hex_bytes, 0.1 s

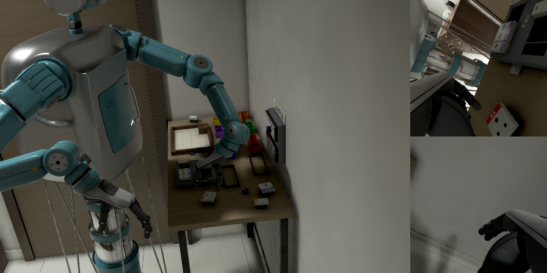R -242 604 796, 0 100 0, 98 0 -21, 96, tips 15 -12 123, 21 106 124, 4 106 125. L -56 779 1223, -6 95 -30, 98 0 -21, 34, tips 15 -13 124, 15 -81 125, 7 -44 74. Base. Camera 841, -4 43 90, 100 8 0

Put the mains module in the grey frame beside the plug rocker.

8008008008008008000008008008008008008008008008008137FC854800800800A4B800800800800800800800800800800800800
